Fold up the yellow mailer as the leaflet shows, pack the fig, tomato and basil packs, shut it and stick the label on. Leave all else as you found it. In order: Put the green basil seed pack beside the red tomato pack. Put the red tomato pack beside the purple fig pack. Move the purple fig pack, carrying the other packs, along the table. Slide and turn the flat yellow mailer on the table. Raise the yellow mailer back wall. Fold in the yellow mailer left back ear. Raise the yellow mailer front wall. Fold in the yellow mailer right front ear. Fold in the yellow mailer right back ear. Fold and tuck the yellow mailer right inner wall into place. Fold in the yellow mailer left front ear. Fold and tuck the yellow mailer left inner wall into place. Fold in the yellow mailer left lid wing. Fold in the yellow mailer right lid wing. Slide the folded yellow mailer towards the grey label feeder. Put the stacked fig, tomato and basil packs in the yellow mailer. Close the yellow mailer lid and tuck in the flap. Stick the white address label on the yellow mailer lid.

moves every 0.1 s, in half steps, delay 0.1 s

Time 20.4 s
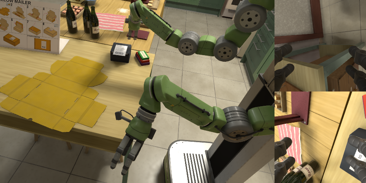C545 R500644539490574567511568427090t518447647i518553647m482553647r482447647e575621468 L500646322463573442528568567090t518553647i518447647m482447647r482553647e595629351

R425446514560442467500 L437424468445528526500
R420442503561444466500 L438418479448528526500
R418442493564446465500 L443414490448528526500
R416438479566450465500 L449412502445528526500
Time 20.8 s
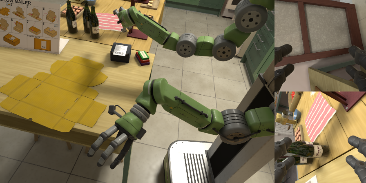C545 R483631542472544585554581475090t518447647i518553647m482553647r482447647e572622465 L485629315439538430524592530090t518553647i518447647m482447647r482553647e595633351

R417438468568454466500 L453410512445528526500
R416436452571456466500 L458412526446528525500
R416438439572458464500 L464414535446530525500
R416440425574460465500 L470420547446532522500
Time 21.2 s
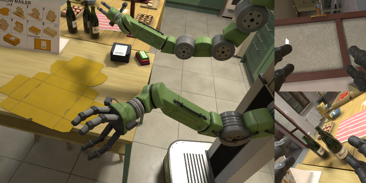C545 R463617534451510586573559535090t518447647i518553647m482553647r482447647e569623461 L474609319423499437508599488090t518553647i518447647m482447647r482553647e595636351

R420442410574462468500 L475428556446532519500
R424448395576464469500 L481438566444532518500
R426454385577464468500 L485450574444532515500
R432466374578466469500e491498486 L490468580444532511500
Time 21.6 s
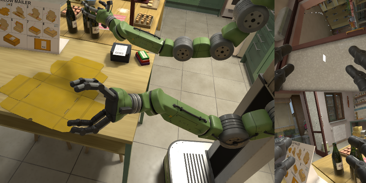C545 R445604513428482567567509574090t518447647i518553647m482553647r482447647e566623458 L469593333413467463489586450090t518553647i518447647m482447647r482553647e596639351

R438474366579466472500 L493482582445534506500
R444490361577468470500 L496502582444534501500
R450502357580468470500 L500522580445534496500
R457524358580468470500 L502544574444532491500
